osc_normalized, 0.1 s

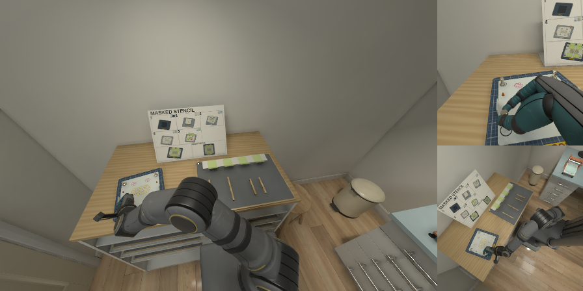R 378 516 50, 19 74 -64, 97 -26 0, 1, tips 13 30 105, 13 50 106, 5 37 56. Base. Camera 21 146 660, 73 -13 -68, -17 -99 0

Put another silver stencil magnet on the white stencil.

[0.000, 0.000, 0.000, 0.000, 0.000, 0.000, 1.00, 0.000, 0.000, 0.000, 0.000, 0.000, 0.000, 0.000, 0.000, 0.000, 0.000, 0.000, 0.000]
